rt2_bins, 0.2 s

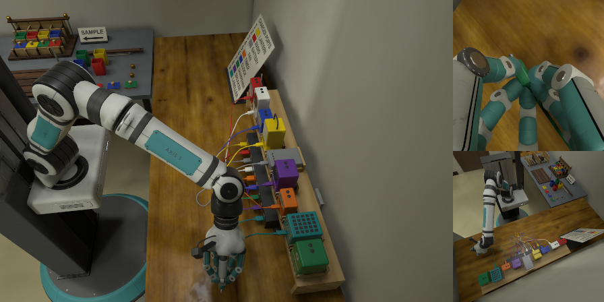R 537 -404 108, -11 -57 -81, 16 80 -58, 11, tips 0 -25 146, 12 -4 147, 6 6 146, -5 6 146, -11 -5 148. Base. Camera 509 -632 906, 9 62 -78, 99 -13 1

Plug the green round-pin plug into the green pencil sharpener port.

0 133 123 131 127 128 136 255 128 128 128 128 128 128 128 128 128 128 128 128 128 128 128 128 128 128
